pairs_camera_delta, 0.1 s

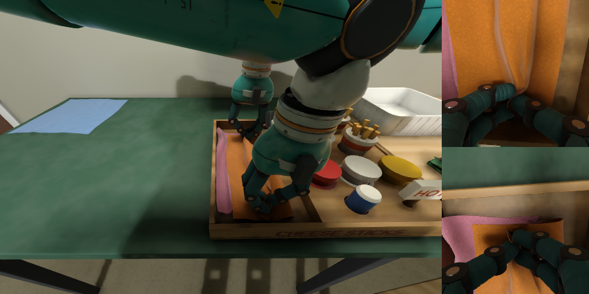R 67 -39 416, -2 76 65, 100 2 1, 0, tips 0 -5 143, 12 5 145, -12 6 145. L 81 91 263, -3 76 65, 100 2 3, 0, tips 0 4 142, 12 -8 145, -12 -7 144. Base. Head 0 40. Camera 273, 0 -76 -64

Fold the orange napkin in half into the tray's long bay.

R: position x=+2 y=+2 z=+1 rotation rx=+0.1 ry=+0.2 rz=-0.2 thumb thumb_x=+0 thumb_y=+12 thumb_z=-6 index index_x=+0 index_y=-10 index_z=-4 middle middle_x=+0 middle_y=-11 middle_z=-5 | L: position x=+1 y=+2 z=+1 rotation rx=+0.0 ry=+0.3 rz=-0.4 thumb thumb_x=+0 thumb_y=-10 thumb_z=-5 index index_x=+0 index_y=+9 index_z=-4 middle middle_x=+0 middle_y=+8 middle_z=-3 | base forward=+0 left=+0 turn_left=+0.0 | head pan=-0.1 tilt=+0.0
